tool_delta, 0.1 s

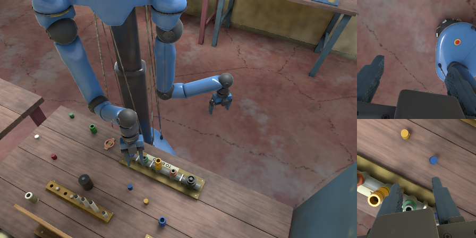R -158 951 504, 7 94 -33, -98 1 -20, 46. L 266 1055 900, 0 100 0, -95 0 -32, 94. Base. Camera 1135, 3 79 62, 100 -3 0

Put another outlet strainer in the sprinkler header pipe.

R510549498501504494500 L500500500 B500500500
